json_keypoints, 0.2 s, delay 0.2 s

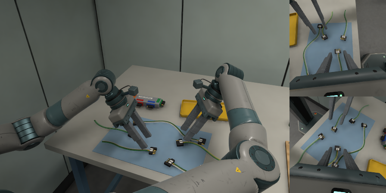R 679 -329 55, -19 46 -87, 93 37 0, 48. L 596 -196 56, 4 -50 -87, -100 -8 0, 48. Camera -8 -432 639, 80 30 -52, 33 -94 -5
{"right": {"points": [701.2, -384.0, 158.6, 647.1, -341.1, 54.8, 710.0, -315.9, 54.5]}, "left": {"points": [591.7, -135.9, 159.9, 562.4, -198.3, 55.9, 630.5, -193.0, 56.0]}}

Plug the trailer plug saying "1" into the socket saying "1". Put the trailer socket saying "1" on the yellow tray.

{"right": {"points": [699.3, -377.6, 136.9, 645.0, -335.2, 33.0, 707.5, -309.1, 33.1]}, "left": {"points": [592.7, -144.0, 138.2, 563.4, -206.3, 34.1, 631.4, -201.0, 34.2]}}
